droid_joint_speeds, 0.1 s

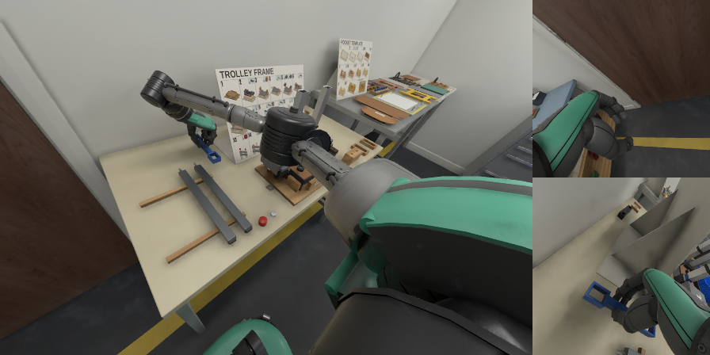R joints 94 24 -79 53 46 -106 114, 672 -284 817, 0 0 -100, 1 -100 0, 9, tips 15 33 124, 24 57 125, 6 57 125, -10 41 57, -22 41 51. L joints -34 61 72 127 65 -86 33, 391 497 929, 0 0 -100, -90 -44 0, 31, tips 15 -24 125, 24 -70 125, 6 -70 125, -10 -40 66, -21 -39 60. Torso joints 157. Base. Head -42 34. Camera 170 -59 1199, 46 -55 -69, -65 -74 16

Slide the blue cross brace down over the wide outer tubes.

[-0.02, 0.14, -0.01, 0.28, -0.02, -0.01, 0.00, 1.00, 0.000, 0.000, 0.000, 0.000, 0.000, 0.000, 0.000, 0.000, 0.000, 0.000, 0.000, 0.000, 0.000, 0.000, 0.000, 0.00, 0.00, 0.00, 0.00, 0.00, 0.00, 0.00, 0.68, 0.000, 0.000, 0.000, 0.000, 0.000, 0.000, 0.000, 0.000, 0.000, 0.000, 0.000, 0.000, 0.000, 0.000, 0.000, 0.000, 0.000, 0.000, 0.00, 0.00, 0.00]
